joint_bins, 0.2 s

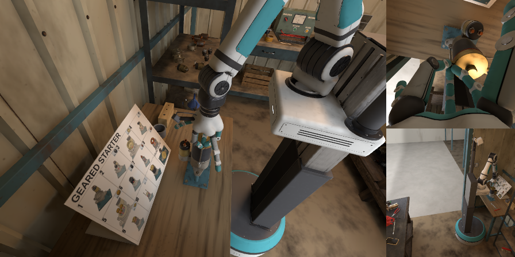R joints -39 22 130 0 28 164, 364 245 1022, 0 -1 -100, -58 -81 1, 3, tips 0 -11 146, 112 -36 129, 6 6 142, -6 6 142, -110 -36 130. Torso joints 832. Camera 325 665 1498, 14 -70 -70, -96 -27 8

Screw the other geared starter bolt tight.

128 126 128 128 130 128 3 128 123 130 128 128 128 133 130 130 125 130 129 129 128 128 128
